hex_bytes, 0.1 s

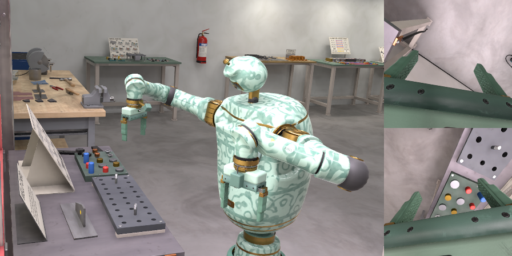R -209 533 1926, 1 100 0, -53 1 -85, 110. L 169 532 1222, 1 100 0, 75 0 -66, 110. Base. Camera 728, 1 25 97, 100 -6 0

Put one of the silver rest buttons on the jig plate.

8008008008008008000008008008008008008000008A67FA7D0
